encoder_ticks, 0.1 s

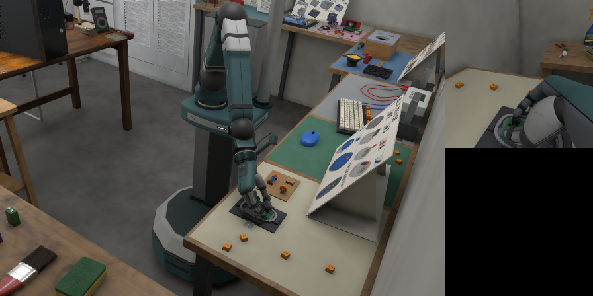R joints -41 29 113 -16 57, 515 438 31, 2 67 -74, 100 -2 0, 10, tips 15 28 124, 16 64 125, 7 43 68. Torso joints 517. Base. Camera 1291 665 720, -76 -37 -54, -48 87 8
1586,2375,3334,1868,2692,10,15,28,124,16,64,125,7,43,68,517,0,0,2048

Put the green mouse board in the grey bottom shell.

1585,2358,3334,1885,2692,22,15,21,124,15,72,125,7,43,71,517,0,0,2048
